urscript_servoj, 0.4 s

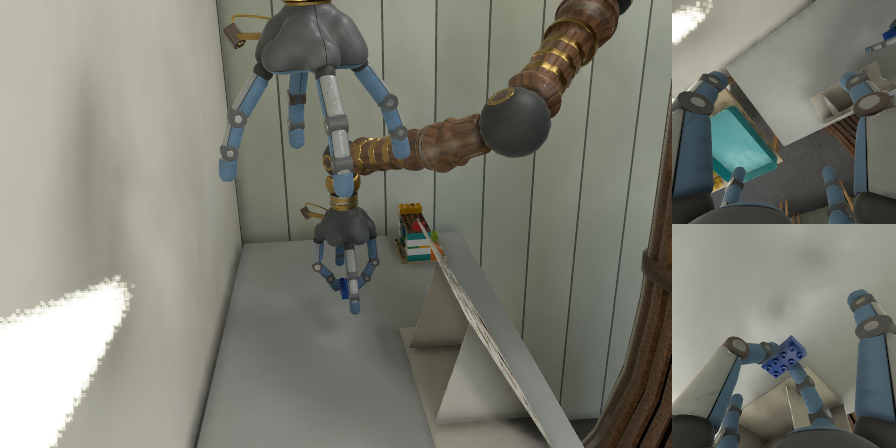R joints -43 69 112 103 117 75 -59, 598 -337 116, 1 0 -100, -99 16 -1, 25, tips 0 -22 178, 119 0 176, 0 22 178, -116 0 177. L joints 32 98 -83 82 97 -98 141, 773 153 551, 0 0 -100, 0 -100 0, 195, tips 0 110 179, 110 0 179, 0 -110 179, -110 0 179. Torso joints 485. Camera 964 912 769, -25 -90 -37, -96 28 -5
servoj([-0.7490, 1.2078, 1.9603, 1.8003, 2.0435, 1.3009, -1.0285]) # right
rq_move(222) # right
set_thumb([0.000, -0.022, 0.178]) # right
set_index([0.119, 0.000, 0.176]) # right
set_middle([0.000, 0.022, 0.178]) # right
set_ring([-0.116, 0.000, 0.177]) # right
servoj([0.5624, 1.7159, -1.4424, 1.4291, 1.6956, -1.7155, 2.4559]) # left
rq_move(0) # left
set_thumb([0.000, 0.110, 0.179]) # left
set_index([0.110, 0.000, 0.179]) # left
set_middle([0.000, -0.110, 0.179]) # left
set_ring([-0.110, 0.000, 0.179]) # left
set_torso([0.485])

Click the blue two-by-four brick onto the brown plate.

servoj([-0.6373, 1.1694, 1.9462, 1.9478, 2.0951, 1.4031, -1.2322]) # right
rq_move(241) # right
set_thumb([0.000, -0.003, 0.167]) # right
set_index([0.117, 0.000, 0.177]) # right
set_middle([0.000, -0.007, 0.160]) # right
